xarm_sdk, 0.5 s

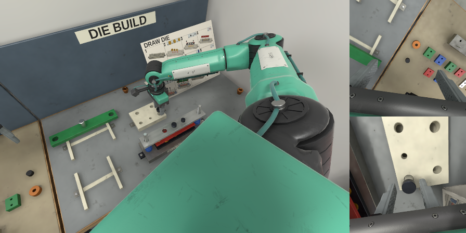R 511 -380 65, -1 0 -100, 97 -24 -1, 44. L 600 141 253, 0 0 -100, -15 99 0, 110. Base. Head -47 53. Camera 107 -56 686, 41 -44 -80, -73 -69 0
right.set_servo_cartesian([510.6, -380.2, 65.2, -179.7, 0.1, 76.0])
right.set_gripper_position(337)
left.set_servo_cartesian([600.0, 140.6, 253.3, 179.8, 0.0, -171.2])
left.set_gripper_position(850)
base.move(0.0, 0.0, 0.0)
head.move(-46.7, 52.8)

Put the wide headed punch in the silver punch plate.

right.set_servo_cartesian([510.5, -379.6, 65.0, -179.6, 0.0, 76.0])
right.set_gripper_position(0)
left.set_servo_cartesian([599.9, 140.7, 253.3, 179.8, 0.0, -171.2])
base.move(-0.1, 0.0, 0.0)
head.move(-46.6, 52.7)
